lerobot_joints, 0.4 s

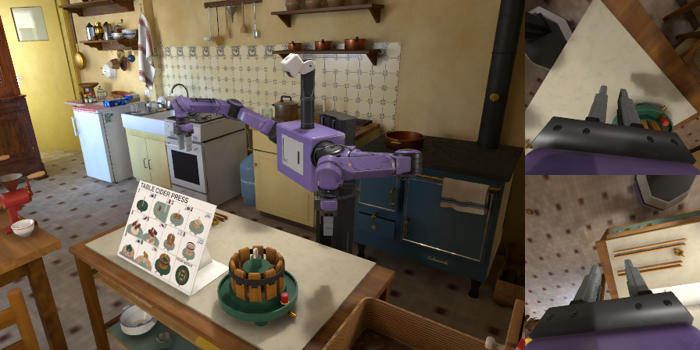R joints 128 52 67 82 -25 -125 44, 539 -332 285, 0 0 -100, -45 89 0, 44. L joints 76 121 113 122 -38 -118 12, 281 519 181, -1 0 -100, 51 86 0, 22. Torso joints 664. Base. Camera 911 1441 794, -37 -86 -35, -91 41 -4
{"right_j1.pos": 127.8, "right_j2.pos": 51.9, "right_j3.pos": 66.7, "right_j4.pos": 82.1, "right_j5.pos": -25.1, "right_j6.pos": -124.8, "right_j7.pos": 44.4, "right_grip.pos": 46, "left_j1.pos": 76.2, "left_j2.pos": 121.4, "left_j3.pos": 113.0, "left_j4.pos": 122.2, "left_j5.pos": -38.1, "left_j6.pos": -117.9, "left_j7.pos": 11.7, "left_grip.pos": 23, "t1.pos": 663.7, "forward.pos": 0.0, "left.pos": 0.0, "turn_left.pos": 0.0}

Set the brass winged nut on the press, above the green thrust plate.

{"right_j1.pos": 127.7, "right_j2.pos": 51.5, "right_j3.pos": 66.7, "right_j4.pos": 81.8, "right_j5.pos": -25.2, "right_j6.pos": -124.6, "right_j7.pos": 44.4, "right_grip.pos": 46, "left_j1.pos": 76.5, "left_j2.pos": 121.8, "left_j3.pos": 112.8, "left_j4.pos": 122.3, "left_j5.pos": -38.1, "left_j6.pos": -117.9, "left_j7.pos": 11.3, "left_grip.pos": 23, "t1.pos": 663.7, "forward.pos": 0.0, "left.pos": 0.0, "turn_left.pos": -1.5}
